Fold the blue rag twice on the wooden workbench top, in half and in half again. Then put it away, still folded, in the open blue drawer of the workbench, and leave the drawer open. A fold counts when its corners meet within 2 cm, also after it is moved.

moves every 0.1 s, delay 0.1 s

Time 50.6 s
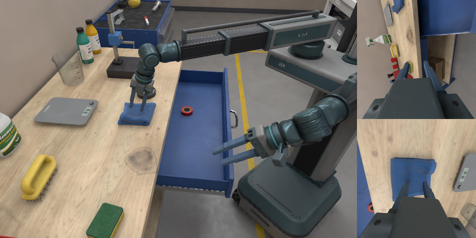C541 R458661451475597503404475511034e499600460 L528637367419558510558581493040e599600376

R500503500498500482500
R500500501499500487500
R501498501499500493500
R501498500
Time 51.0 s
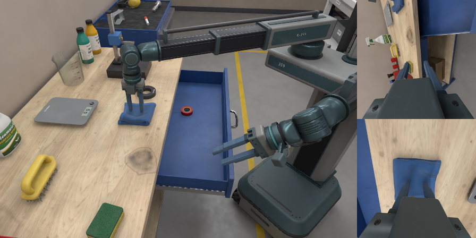C541 R457663451499600500401499512034e482600460 L528637367419558510558581493040e599600376

hold
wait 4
R501499500 L501499500
R501500500 L501501500
R501501500 L501501500
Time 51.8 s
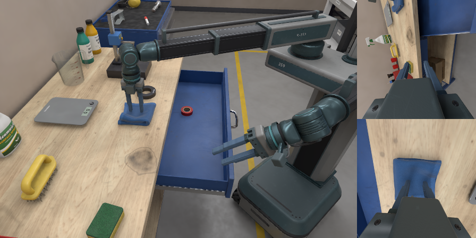C541 R457663451500600500401500512034e481600461 L528637367419558510558581493040e599600376

R501501500 L501501500
R501502501 L502502500
R501502501 L502502501
R501502500 L501502501
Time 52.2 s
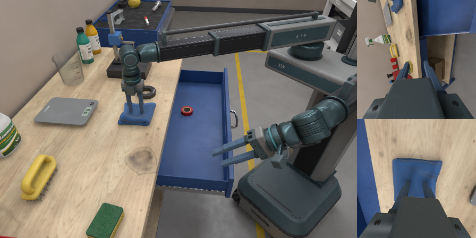C541 R457665451500600500401500512034e481602461 L528638367419558510558581493040e599602376

R501503500 L501503500
R501503500 L501503500
R501503500 L501503500
R501497500e500499500 L501498500e500499500
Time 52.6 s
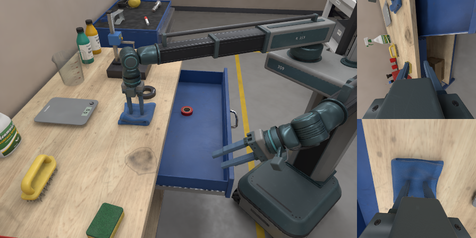C541 R458667451500600500401500512034e481604461 L528640367419558510558581493040e599604376

L501496500
hold
hold
hold
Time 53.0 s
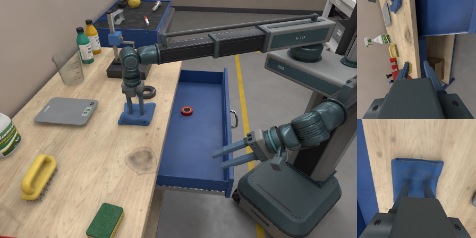C541 R458666451500600500401500512034e481603461 L528640367419558510558581493040e599603376

R501498500500509500500
R501498500500519500500
R501498500500530500500
R501498501500539500500
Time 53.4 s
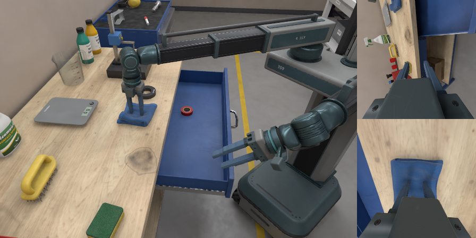C541 R458666451500600500405500530034e481603460 L528640367419558510558581493040e599603376

R501498501500542500500
R500498500500543500500
R500498500500543500500
R501498500500543500500
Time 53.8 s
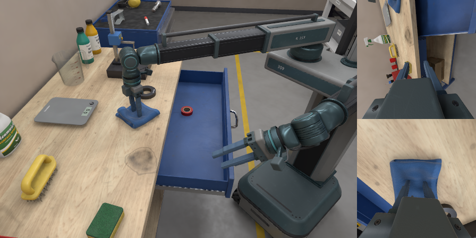C541 R457666451500600500441500581034e481603460 L528640367419558510558581493040e599603376

R501498500500544500500
R501498500500543500500
R501498500500543500500
R501498501500543500500
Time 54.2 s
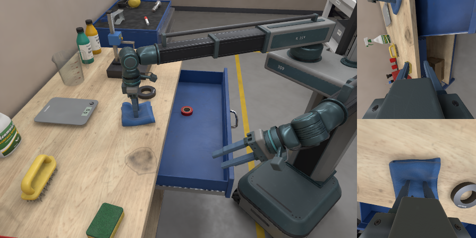C541 R458666451500600500501500600034e481603460 L528640367419558510558581493040e599603376

R501498501500543500500
R501498500500544501500
R503498500500544501500
R507498499500543500500
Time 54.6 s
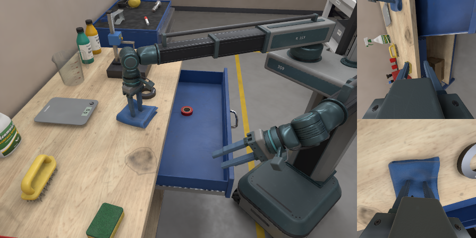C541 R458666451500600500562500579034e481603460 L528640367419558510558581493040e599603376

R515498498500540500500
R522498498500538500500
R525498498500535500500
R525498497500531500500
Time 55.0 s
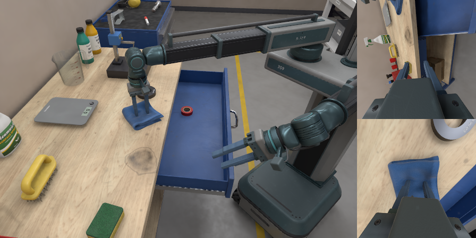C541 R464666451500600500595500531034e487603460 L528640367419558510558581493040e599603376

R526498497500529500500
R526498497500528500500
R526498497500523500500
R525498498500516500500
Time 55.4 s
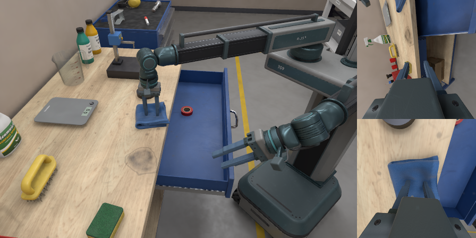C541 R475666449500600500599500489034e497603459 L528640367419558510558581493040e599603376

R521498499500509500500
R515498499500503501500
R508498499501500506500
R504497499502499512500
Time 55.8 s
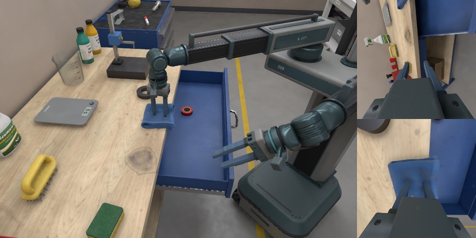C541 R482666449498600500598502479034e505603459 L528640367419558510558581493040e599603376

R502494500502498518500
R502489501503497522503
R505485500504497523503
R510482499503497522519
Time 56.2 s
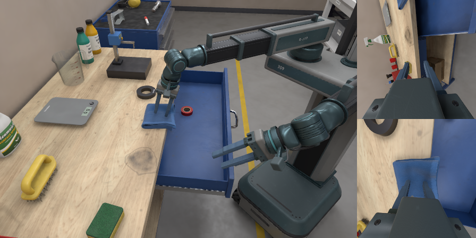C541 R483664448471596504594530483034e521603458 L528640367419558510558581493040e599603376

R518480497503497520500
R526479496503498518529
R531478495503498517500
R530477495503498517512
